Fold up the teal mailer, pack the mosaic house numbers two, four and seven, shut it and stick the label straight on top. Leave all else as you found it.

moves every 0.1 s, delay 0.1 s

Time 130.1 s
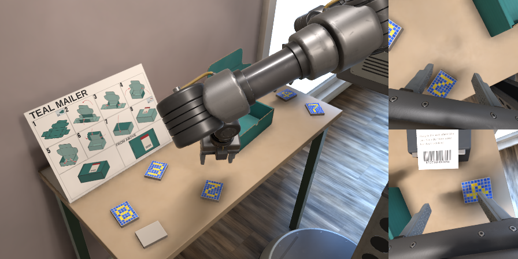C539 R594702573479596521578504563092e659612593 L516700451499596529600502499077e498598380

R516510519500502496500 L494514479497517499500
R507505509 L497507490499509499500
R503502503500500499500
hold
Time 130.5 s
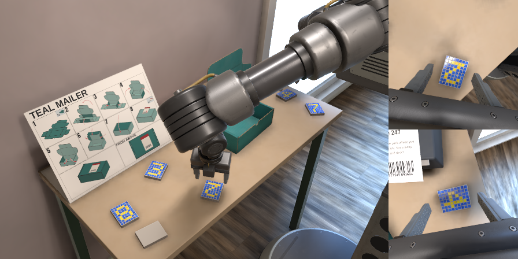C539 R600705580484596521579500561092e662612593 L513705444506596526597500478077e499598379

R500500500
hold
hold
R500504500
R500509500
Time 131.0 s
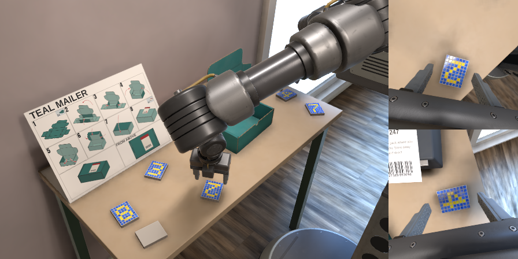C539 R600706580484597521579500561092e662612593 L513705444506596526597500477077e499598379

R500515499
R499519499
R499520500
R500518500
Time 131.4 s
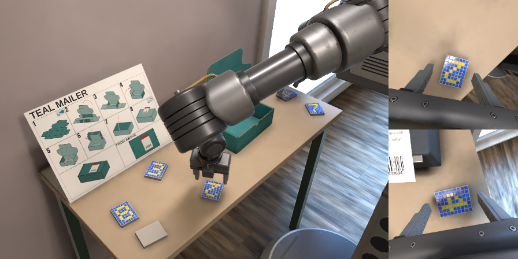C539 R600713580485597521579500561092e661616591 L513705444506596526597500477077e499598379

R500513500
R500508499
hold
hold
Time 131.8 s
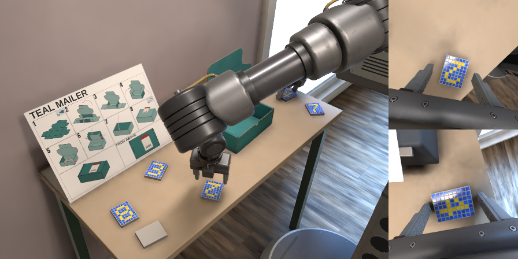C539 R600717580485597521579499561092e661617590 L513705444506596526597500477077e499598379

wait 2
R500500500500500500460
R500500500500500500460
R500500500500500500460
R500500500500500500460
R500500500500500500460
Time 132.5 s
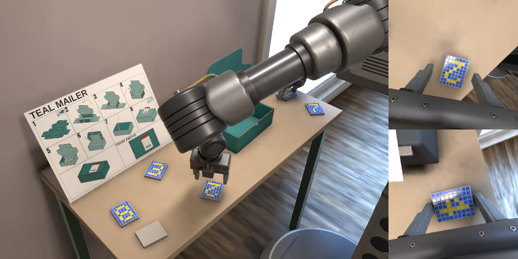C539 R600717580485597521579500561073e661618589 L513705444506596526597500477077e499598379

R500500500500500500490
R500500500500500500490
R500500500500500500490
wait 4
R500496500e498495503
R500491500
R500482498499498500500
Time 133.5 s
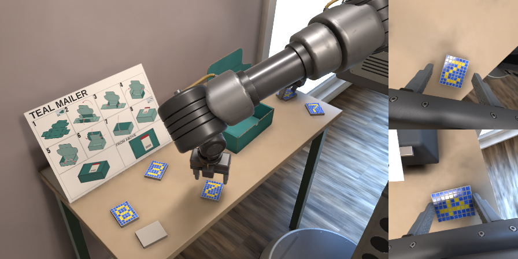C539 R600716580484597521579500561073e661617590 L513705444506596525597500477077e499598379

R499475494498495501500
R494468485496489501500
R488464475493483502500
R479464465492477502500
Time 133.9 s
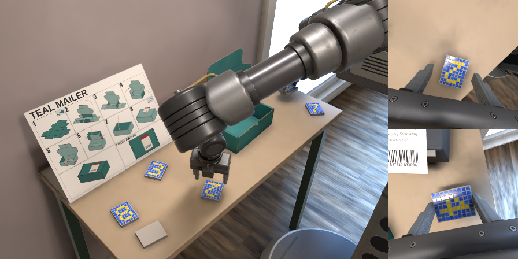C539 R597703574480597513570505572073e662611594 L513705444506597525597500477077e499598379

R470468458492475503500e477489504
R460474453494476503500e462494498
R454480453497480503500e452499492
R451485454499484503500e445503485
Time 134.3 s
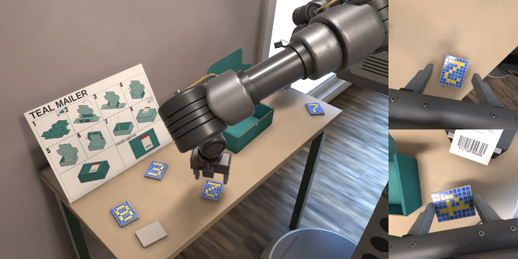C539 R583692557475597498543513589073e649608593 L513705444506597525597500477077e499598379

R450490455501487502500e442504480
R449493455503489501500e438504473
R449496455504491501500e437503466
R450500455505493501500e439503460
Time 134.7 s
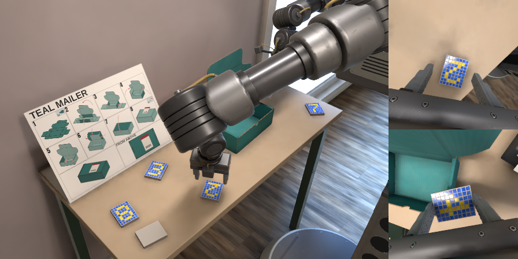C539 R562690538474596496528511595073e624610583 L513705444506597525597500477077e499598379

R452502456506494500500e441502454
R458504459507496500500e448501453
R464504464506497500500
R475503474505498500500
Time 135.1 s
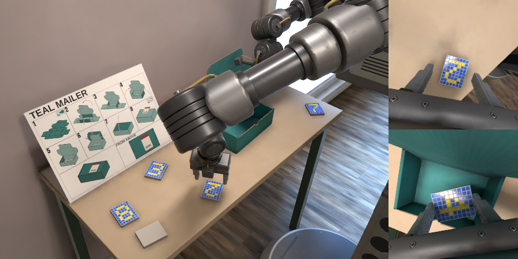C539 R546691523474597502522504598073e606610569 L513705444506596525597500477077e499598379

R484502483503499500500
R493501492
hold
R500499500500500500500
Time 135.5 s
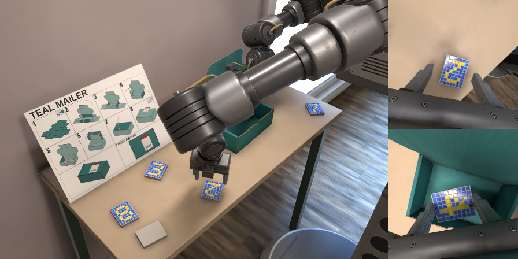C539 R540692517474596505520500598073e598610558 L513705444506596526597500477077e499598379

hold
hold
R501505501
R501512501
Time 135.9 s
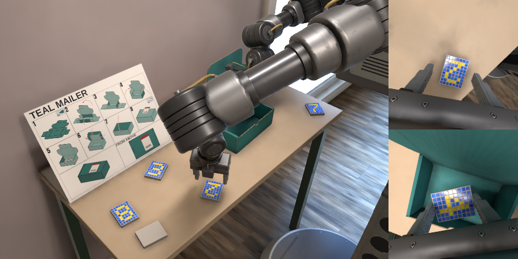C539 R540692517474596506520500598073e597610558 L513705444506596526597500477077e499598379

R501523502
R501531501500499500500
R501536501e505515491
R501537500e504514489
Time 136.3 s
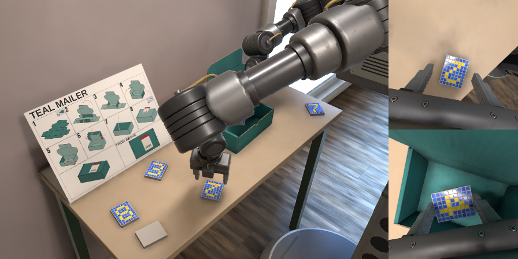C539 R540705518475597505520500598073e600616555 L513705444506597525597500477077e499598379

R500530500
R501523500
R500513500
R501507500
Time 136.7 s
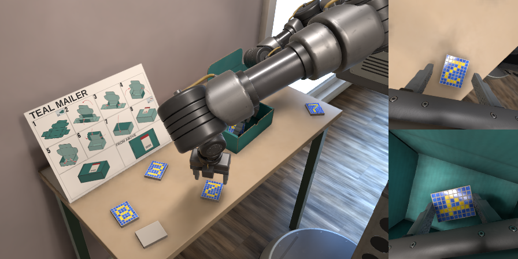C539 R540715518475597505520500598073e601620551 L513705444506596525597500477077e499598379

R500502500
hold
hold
hold
hold
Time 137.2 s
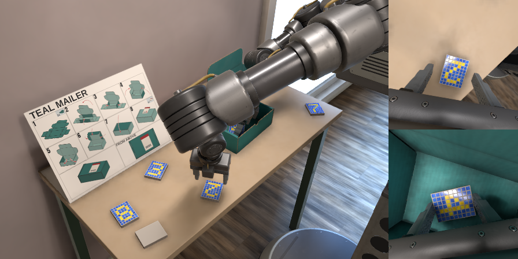C539 R540716518475597505520500598073e601621551 L513705444506596526597500477077e499598379

hold
hold
R501499500
hold
hold
R500499500
hold
R500499500500500500519
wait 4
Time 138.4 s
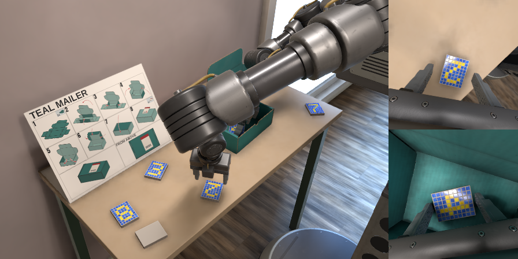C539 R540715518475597505520500598092e601621551 L513705444506596526597500477077e499598379

hold
R500499500
R500497500
R500490500
R501481501
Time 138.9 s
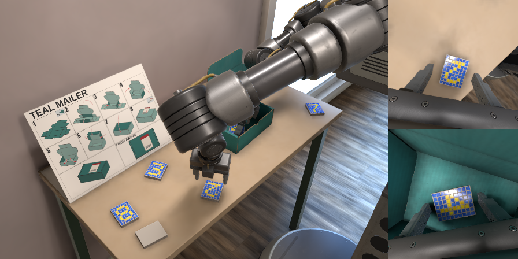C539 R540714518475597505520500598092e601620552 L513705444506596526597500477077e499598379

R502469501
R503459500e495481516
R510456502500498500500
R521461505499496500500
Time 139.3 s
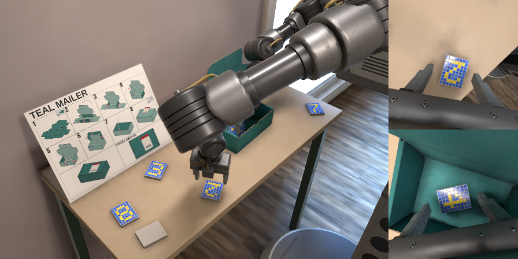C539 R541703518474596505520500598092e600616556 L513705444506596526597500477077e499598379

R536471510498494501500
R550483516497493501500
R559495522497492502500e550501545
R563503527498492503500e561503545
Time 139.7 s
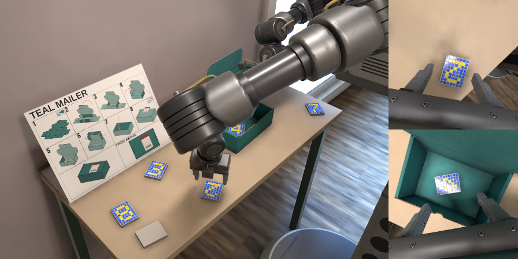C539 R553691521472596501512502599092e608612569 L513705444506596526597500477077e499598379

R564508530499492504500e573505543
R563511530499493504500e581505537
R562513531500494505500e588503530
R561515531500495505500
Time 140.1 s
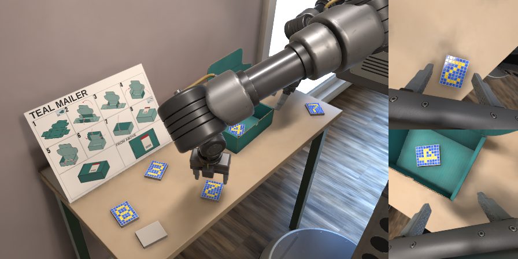C539 R582694534467594496500504600092e646614589 L513705444506596526597500477077e499598379

R560515530501496506500
R560516529501497507500
R559516527502497507500
R553514524502498507500
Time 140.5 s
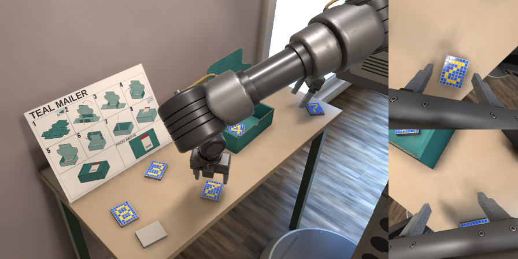C539 R607700546460591495495503600092e683611592 L513705444506596525597500477077e499598379

R542511518502498506500e550486493
R529508512502499504500e529490495
R516505507501499503500
hold
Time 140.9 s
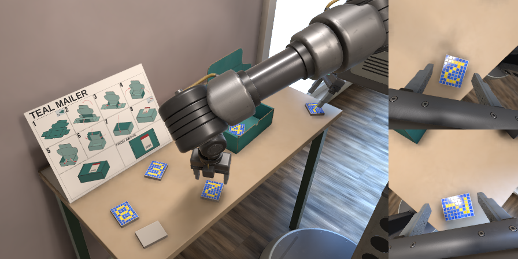C539 R622704553454589496492500600092e697607590 L513705444506596526597500477077e499598379

hold
R500500499
hold
hold
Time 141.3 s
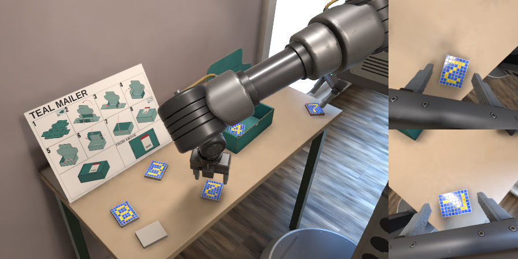C539 R623705553453588496492500600092e699607589 L513705444506596526597500477077e499598379

R500500500
R500502500
R500506500
R499512499
R499517499
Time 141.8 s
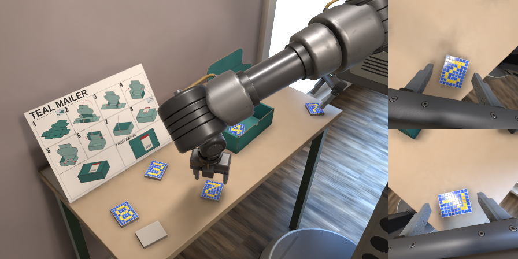C539 R623707553453588496492500600092e698608589 L513705444506596526597500477077e499598379

R499520500
R500519500500501500500
R499515500
R500510500
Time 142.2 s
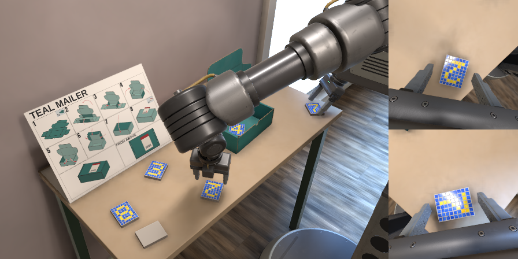C539 R623714553453588496493500600092e697612587 L513705444506596525597500477077e499598379

R500505500
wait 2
R500500500500500500460
R500500500500500500460
R500500500500500500460
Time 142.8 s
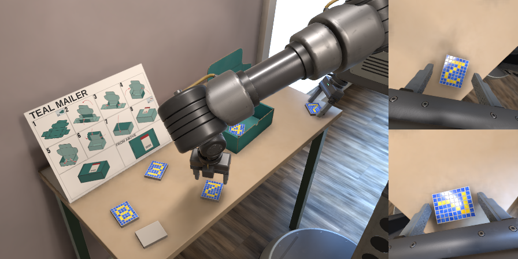C539 R623716553453588497493500600092e696614586 L513705444506596526597500477077e499598379

R500500500500500500460
R500500500500500500460
R500500500501500500490
R500500500501500500490
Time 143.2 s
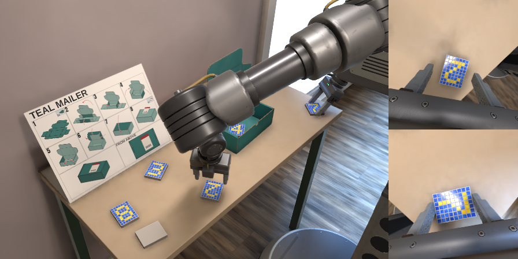C539 R623716553453588496493500600073e696614586 L513705444506596526597500477077e499598379

R500500500500500500490
hold
hold
hold
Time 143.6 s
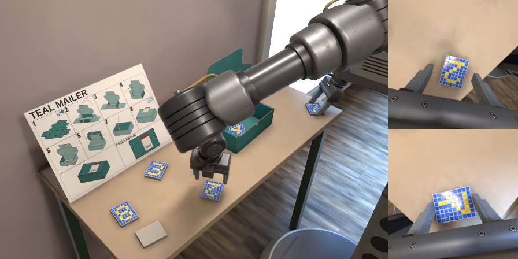C539 R623716553453588496493500600073e696614586 L513705444506596525597500477077e499598379

hold
R500496500
R500490500
R497481499
R492475497500501500500
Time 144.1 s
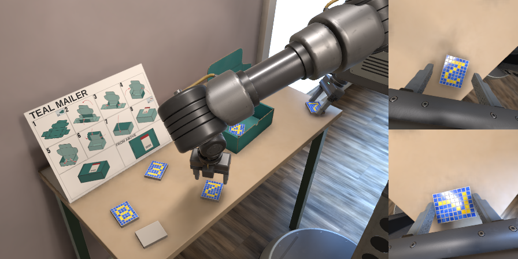C539 R623713553453588497493500600073e696613587 L513705444506597525597500477077e499598379

R481469493500502500500
R470466490500504500500e481496509
R457467484499506500500e466504509
R448469480499507501500e451510507
